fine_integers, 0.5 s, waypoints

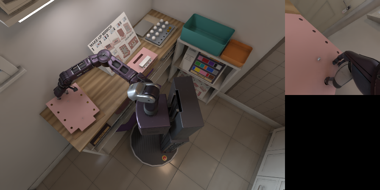R 637 -244 910, 18 -22 -96, 78 62 0, 24, tips 12 16 104, 13 69 105, 5 38 53, -8 34 48, -18 35 43. Base. Camera 85 235 1817, 0 -43 -90, -100 7 -4
63706,-24437,91027,12435,25859,-1794,2446,1207,1646,10403,1303,6923,10471,529,3780,5310,-798,3448,4799,-1815,3485,4337,0,0,0

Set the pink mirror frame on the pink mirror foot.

60813,-20815,98550,11239,23392,-3354,1010,1770,5699,8513,1937,2076,8274,529,3784,5295,-898,3548,4699,-1767,3413,4382,21,10,-1
